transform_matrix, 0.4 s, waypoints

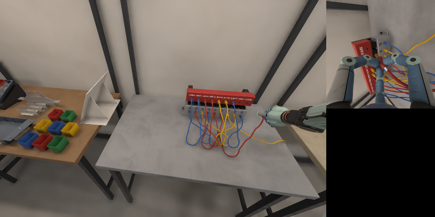R 643 -241 1067, 77 3 -64, -55 56 -63, 12, tips 0 -11 130, 14 7 133, -14 6 133. Base. Camera 52 222 1566, 75 11 -66, 14 -99 0
matrix: -0.335 -0.546 0.768 0.643 -0.830 0.557 0.034 -0.241 -0.446 -0.626 -0.640 1.067; gripper: 0.012; thumb: 0.000 -0.011 0.130; index: 0.014 0.007 0.133; middle: -0.014 0.006 0.133
base: 0.000 0.000 0.000

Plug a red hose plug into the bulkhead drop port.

matrix: -0.052 -0.635 0.771 0.700 -0.851 0.433 0.298 -0.191 -0.523 -0.640 -0.563 1.064; gripper: 0.000; thumb: 0.000 -0.010 0.130; index: 0.008 0.005 0.129; middle: -0.007 0.005 0.129
